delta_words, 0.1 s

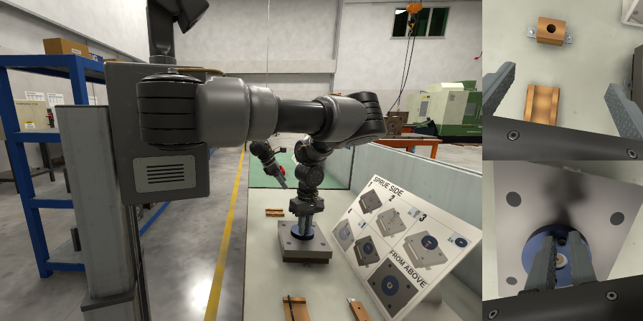R 225 418 693, 0 100 1, -93 0 -36, 15. L 206 342 988, 57 82 -8, -13 -1 -99, 98. Base. Camera 515, 0 23 97, 100 0 0

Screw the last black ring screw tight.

R right 0 ccw 33 L right 0 B500500500
